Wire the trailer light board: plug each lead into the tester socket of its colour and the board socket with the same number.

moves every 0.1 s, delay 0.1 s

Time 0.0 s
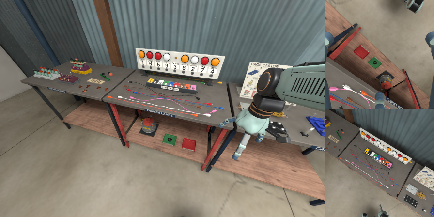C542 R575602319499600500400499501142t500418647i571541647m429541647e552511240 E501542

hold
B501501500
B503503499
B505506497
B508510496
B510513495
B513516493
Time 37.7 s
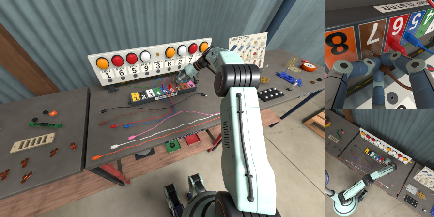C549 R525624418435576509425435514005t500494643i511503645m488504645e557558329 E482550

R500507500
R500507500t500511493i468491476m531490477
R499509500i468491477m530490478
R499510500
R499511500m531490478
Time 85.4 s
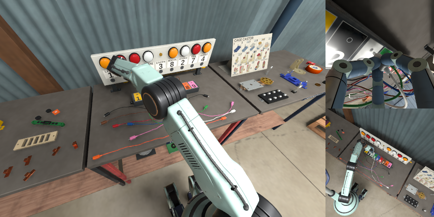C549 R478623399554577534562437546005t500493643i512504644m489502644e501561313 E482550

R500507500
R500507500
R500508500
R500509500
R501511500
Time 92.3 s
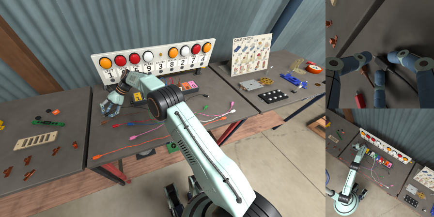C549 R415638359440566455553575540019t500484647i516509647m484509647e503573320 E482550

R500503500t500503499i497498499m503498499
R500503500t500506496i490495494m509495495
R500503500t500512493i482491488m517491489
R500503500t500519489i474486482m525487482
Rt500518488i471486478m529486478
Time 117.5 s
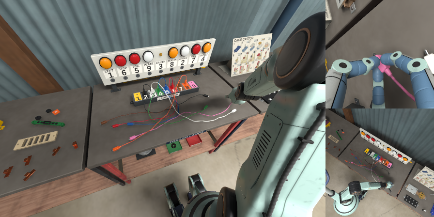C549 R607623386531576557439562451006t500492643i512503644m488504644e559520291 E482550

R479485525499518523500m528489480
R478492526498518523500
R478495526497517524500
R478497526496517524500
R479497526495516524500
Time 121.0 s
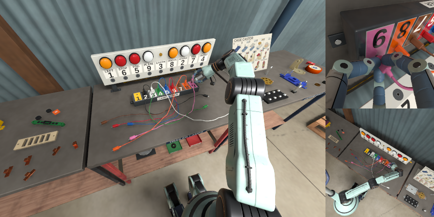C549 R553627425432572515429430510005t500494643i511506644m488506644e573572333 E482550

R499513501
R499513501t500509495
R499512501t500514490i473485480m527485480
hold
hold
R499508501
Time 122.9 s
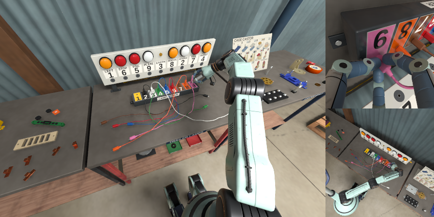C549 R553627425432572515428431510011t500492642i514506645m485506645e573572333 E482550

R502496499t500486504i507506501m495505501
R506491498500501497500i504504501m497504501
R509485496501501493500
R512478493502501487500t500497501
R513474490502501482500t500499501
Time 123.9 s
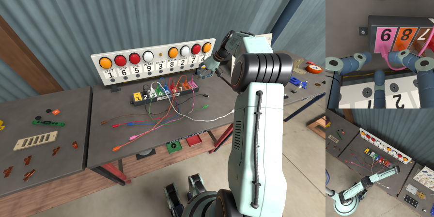C549 R561611416479594527402478500029t500478647i520511646m480511646e559539315 E482550

R497492485509488476500
R497494485509486477500
R497494485510485477500
R497494486510484479500
R497494485509482480500
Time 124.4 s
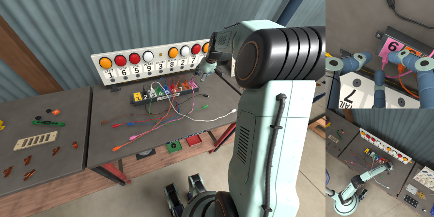C549 R561607408509590544406522474029t500478647i520511646m480511646e550524299 E482550

R497495485509481481500
R497495485509480482500
R498495485509479482500
R499495485509479483500
R499495485509478485500
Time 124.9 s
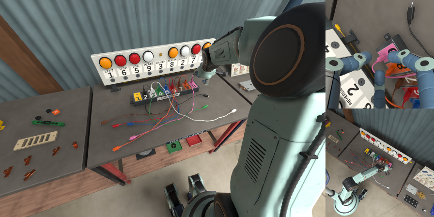C549 R560604401517575564435557450029t500478647i520511646m480511646e547516284 E482550

R499495485509478486500
R499495484509477486500
R500494484508476487500
R500494484508476488500
R500495484508475489500
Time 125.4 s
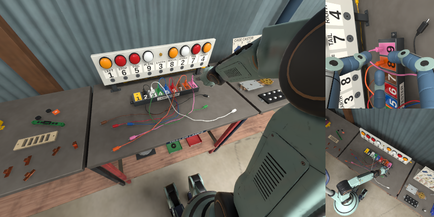C549 R559600393502560580476578442029t500478647i520511646m480511646e548512273 E482550

R500496486507476490500
R500496488505478491500
R500497491504481493500
R501498493503483495500
R501499496502487497500
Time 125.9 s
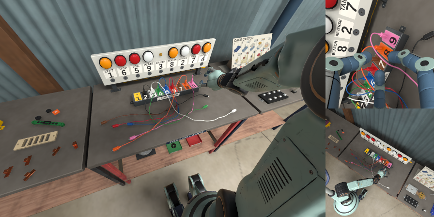C549 R559598387480554582508584447029t500478647i520511646m480511646e549511271 E482550

R501499498501491498500
R500499500501495499500
hold
hold
hold
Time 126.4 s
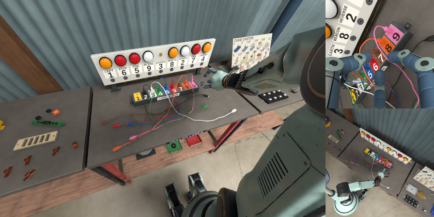C549 R558598386472553580517585450029t500478647i520511646m480511646e550512273 E482550

B501499500
B504496500
B508491500
R501501501 B512485500
B516480500
B520476500
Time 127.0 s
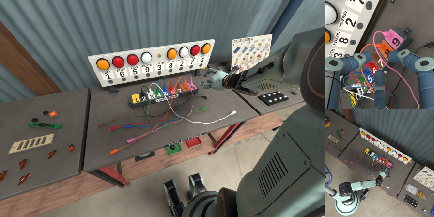C549 R559598386472553580517585450029t500478647i520511646m480511646e550512273 E482550

B523473500
B525469500
B527466500
B529464500
B530464500
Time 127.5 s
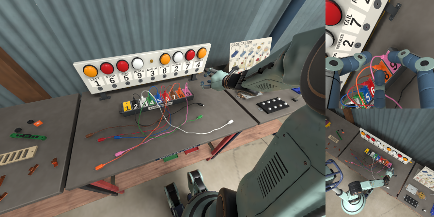C549 R559598386472553580516585450029t500478647i520511646m480511646e548512271 E482550

B530464499
B530463499
B530463500
B529465500
B527467500
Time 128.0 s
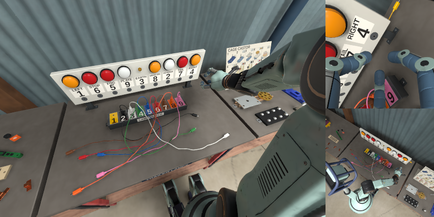C550 R559598386472553580516585450029t500478647i520511646m480511646e548512270 E482550

B524470500
B521474500
B518478500
B515483500
B511487500
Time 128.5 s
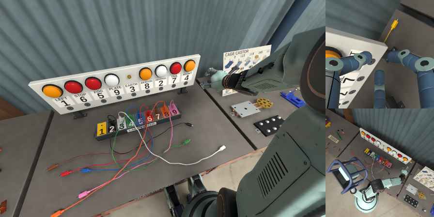C550 R559598386472553580516585450029t500478647i520511646m480511646e549512272 E482550

B506492500
hold
hold
hold
hold
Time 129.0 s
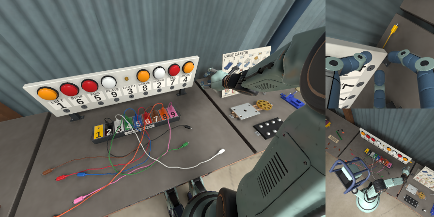C549 R559598386472553580517585450029t500478647i520511646m480511646e550512273 E482550

hold
hold
hold
R500504509498497498500t500491500i507504500m493504500
R500508519496494497500
R502512529494490494500
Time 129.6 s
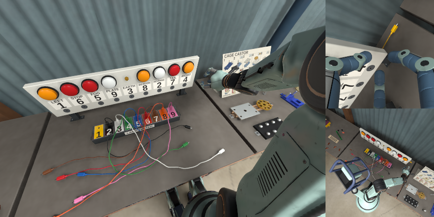C549 R558600390470556577521583448041t500471647i524514646m476514646e551513277 E482550

R504515534494487491500t500498500
R507517537493484488500
R510518537492482485500
R513517534492481483500
R512516532491481483500
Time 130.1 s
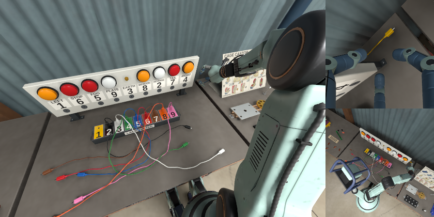C549 R562609408464573558555567450046t500469647i527515646m473515646e559524299 E482550

R505514529489482486500
R495513526487485489500
R481513522486490493500
R471514519486494498500
R470516517489497500500
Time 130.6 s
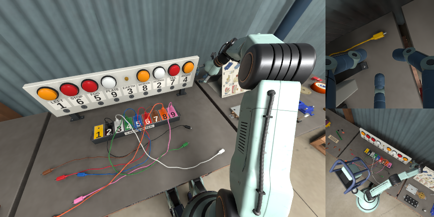C549 R556617421467590529576544452046t500469647i527515646m473515646e561544319 E482550

R476518516493499501500
R486517513496500502500
R494515510
R498508506
hold
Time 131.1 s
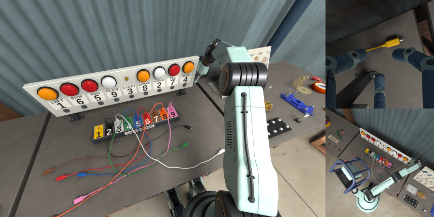C549 R549625426465591521576541450046t500469647i527515646m473515646e560557328 E482550

hold
hold
R500507507
R500515513
R500520516
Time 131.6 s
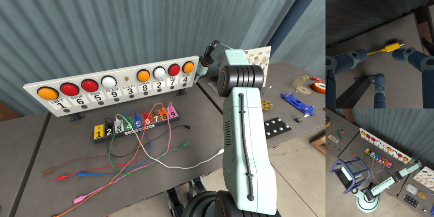C549 R549629430465591521576541450046t500469647i527515646m473515646e560561330 E482550

R499519514500501499500
R499517509
R498515504
R499512502
R499508501
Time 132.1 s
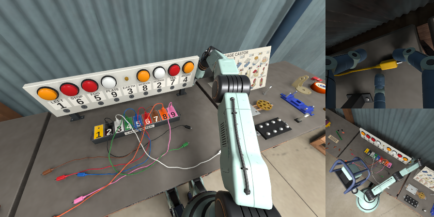C549 R548637433466592522576540449046t500469647i527515646m473515646e560571334 E482550

R499505500
hold
R500500500
Rm500501501
hold
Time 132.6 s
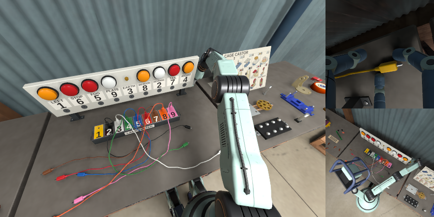C549 R548638434466591522576540449046t500469647i527515646m474515646e560571334 E482550

Rt500505500i496498501m504498501
Ri492496500m504498500
R501501500t500505500i496498500m505497500
R501501499t500505500i495497500m505497500
R501500499t500502499i498499499m503499499
Rt500509497i488493495m511494495
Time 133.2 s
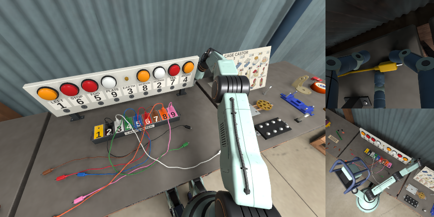C549 R549638433466591522576540449032t500476647i521512647m479512647e560570334 E482550

R501500500t500515494i480489490m520489490
R502500499t500518492i477487487m523487487
Rt500510495i484492491m517492491
Rt500489505i508507504m494508504
Rt500486506i509508505m493509505
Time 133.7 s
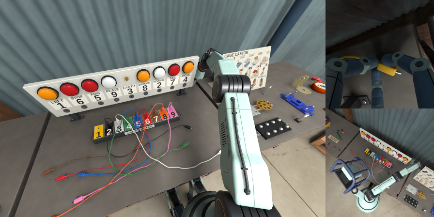C549 R549638433466591522576540449012t500488642i513506643m485503643e560570334 E482550

Rt500486506i510509505m492510505
Rt500496502i504503502m497506502
Rt500501500i500499500m508497500
Ri494496500m510496498
Ri492495499
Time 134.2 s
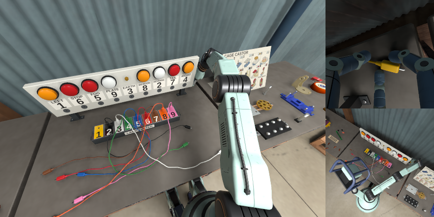C549 R549638433466591522576540449026t500477647i519511647m485509647e560570334 E482550

Ri491495498m504498498
Ri489494496
Ri491496497m504500499
Ri494497498
Ri496499499m506500498
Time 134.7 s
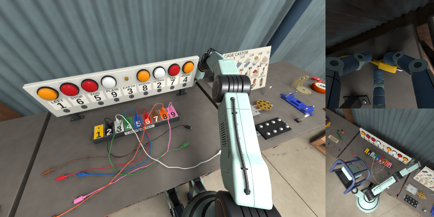C549 R549638433466591522576540449021t500477647i513507647m484507647e560570334 E482550

hold
hold
R500498500
hold
R500498500
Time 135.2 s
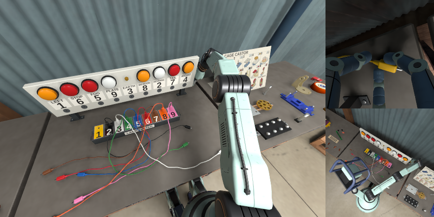C549 R549638433466591522576540449021t500477647i514508647m485507647e560570334 E482550

hold
hold
hold
Ri488494494m511496496
hold
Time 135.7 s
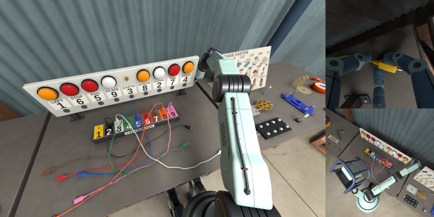C549 R549637433466591522576540449020t500477647i514507647m485506647e560570334 E482550

Rm511497496
Ri490497495m511500496
Ri490497496m511502497
hold
hold
